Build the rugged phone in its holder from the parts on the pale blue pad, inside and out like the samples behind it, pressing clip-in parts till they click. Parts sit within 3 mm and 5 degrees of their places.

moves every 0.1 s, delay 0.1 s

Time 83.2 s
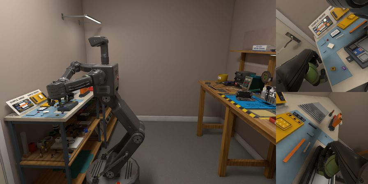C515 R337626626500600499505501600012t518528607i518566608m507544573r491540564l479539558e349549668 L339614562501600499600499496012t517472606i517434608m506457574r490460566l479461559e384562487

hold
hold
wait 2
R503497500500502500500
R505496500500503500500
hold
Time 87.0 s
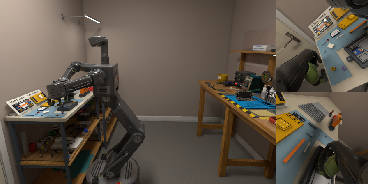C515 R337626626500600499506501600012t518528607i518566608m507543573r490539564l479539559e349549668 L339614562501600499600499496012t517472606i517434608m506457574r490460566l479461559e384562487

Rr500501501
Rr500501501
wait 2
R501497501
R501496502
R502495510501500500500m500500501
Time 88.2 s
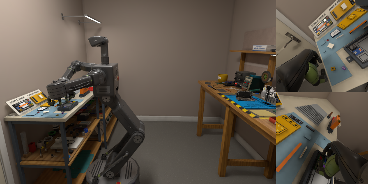C515 R337625631501600502506498600012t518528607i518566608m507543574r490540566l479539560e349548671 L339614563501600499600499496012t517472606i517434608m506457574r490460566l479461559e384562487

R501505500
R501506501t500499501
R501508501
R502509501t500498503
R502511501t501497504
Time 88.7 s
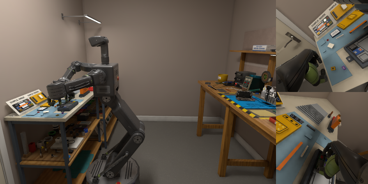C515 R337626630500600502506498600010t517530604i518566608m507543574r490540566l479539560e349549670 L340614562501600499600499496012t517472606i517434608m506457574r490460566l479461559e384562487

R502512501
Rt501495505
Ri499500500
Rt501494506
hold
Rt502493507
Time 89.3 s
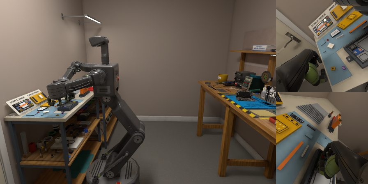C515 R337627630500600501506499600009t516530603i517566607m507543574r490540566l479539560e349549670 L340614562501600499600499496012t517472606i517434608m506457574r490460566l479461559e384562487

Rt502493508
Rt502492508
R502507503t502492509
R503502504t503491509i500499501
R502498503t503491508i500499500
R501494502 L501499502t500498500i500502500
R500489501t501493505 L503500506t500500499i500503499m500500499r500500499
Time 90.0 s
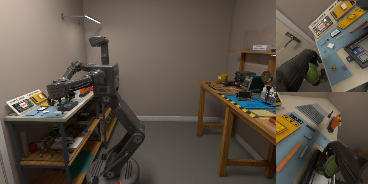C515 R337625631500600501506499600012t518528608i517566608m507543574r490540566l479539560e349548671 L339614563501600499600499496012t517472606i517434608m506457574r490460566l479461559e384562487

R499484502t501495502 L506503512500498500500t500498500i500502500m499500500r500499500
R493477509t499504496 L511509521500496500500t500500499i500503499
R485473518t498506494 L513515528500496500500t500500501i500501500m500500501
R476476526499500501500t498506495 L512523527500496501500t500499500i500499500
R470482531e507482518 L509529522500496501500i500499500
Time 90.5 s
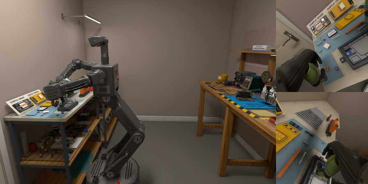C515 R333616635501600502506498600015t518525609i517565608m507543574r490540566l479539560e350542675 L343619571501600500600499500008t517471606i518437608m506457574r490459566l479461559e374566494

R468490533499500500500t500502499e508480514 L506528513r500501500
R469496531499499500500 L504521506
R476501525 L502513502
R484505518499500501500 L501505501
R491506510 L501501500
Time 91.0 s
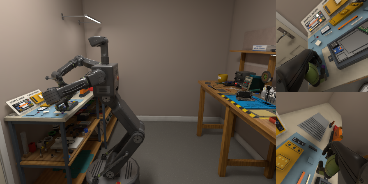C515 R317611650500600500505500600011t518528606i517565608m507543574r490540566l479539560e353536684 L345631577500600500600500504008t517469606i518436608m506457575r490460566l479461559e369576501

R497504504
hold
hold
hold
hold
L500501500499499499500
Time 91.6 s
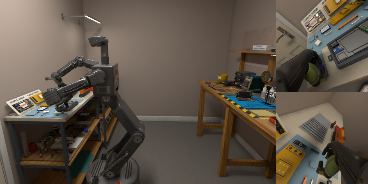C515 R314613653500600499505501600011t518528606i517565608m507543574r490540566l479539560e353538685 L345632577500600500600500504008t517469606i518436608m506457575r490460566l479461559e369576501

L500503499
L500504500e499498500
L500503500
hold
L501500500
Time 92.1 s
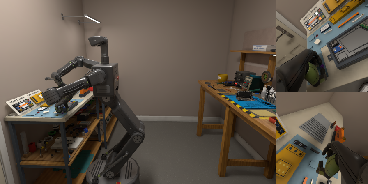C515 R314613653500600499505501600011t518528606i517565608m507543574r490540566l479539560e353537685 L345633577501600499600499504008t517469606i518436608m506457575r490460566l479461559e369576501

Lt500496500i500505500
hold
Lt500496500i500505500
L501499501i500505500
Li500505500
